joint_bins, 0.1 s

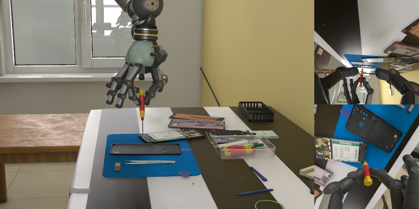R joints 88 -5 -111 103 -72 -3 -13, 335 68 807, -6 -4 -100, -86 -51 7, 5, tips 0 -12 144, 23 78 145, 0 11 146, -23 78 145. L joints 76 80 -120 112 -29 23 -63, 348 263 786, 0 -71 -70, 100 0 0, 29, tips 0 25 129, 23 -102 129, 0 -22 131, -23 -103 129. Torso joints 726. Base. Camera 307 -1061 1051, 6 97 -22, 100 -6 0

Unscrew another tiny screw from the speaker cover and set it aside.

123 133 132 130 125 123 170 0 128 128 128 128 128 128 128 128 128 128 128 128 128 128 128 128 128 128 128 59 128 128 128 128 128 128 128 128 128 128 128 128 128 128 128 128
